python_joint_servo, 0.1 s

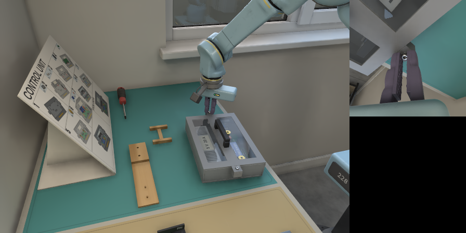R joints 22 44 -29 99 16 51 48, 458 -351 68, 0 0 -100, 80 -60 0, 7. Torso joints 514. Base. Camera 738 264 495, -21 -80 -57, -97 25 1
arm.servo_j([0.390, 0.776, -0.498, 1.735, 0.275, 0.891, 0.839])
arm.gripper.move(0.007)
torso.move(0.514)
base.move(0.000, 0.000, 0.000)

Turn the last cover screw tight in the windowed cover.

arm.servo_j([0.296, 0.825, -0.652, 1.732, 0.396, 0.964, 1.228])
arm.gripper.move(0.000)
